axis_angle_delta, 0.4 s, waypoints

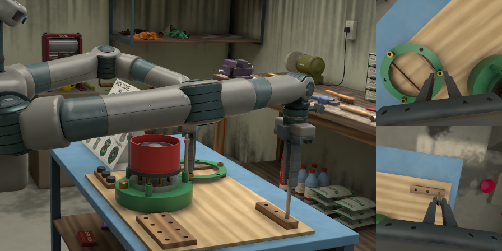R 796 -294 142, 0 0 -100, 1 -100 0, 16. L 694 144 61, 0 0 -100, -53 -85 0, 33. Base. Camera -115 -1632 646, 40 89 -22, 92 -40 4

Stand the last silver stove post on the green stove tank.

right position: 0.0 0.1 0.1; rotation: -0.26 -0.96 0.09 0.2; gripper: 0.9
left position: 0.0 -0.6 0.0; rotation: -0.90 -0.39 -0.21 0.2
base: 0.0 0.0 0.0
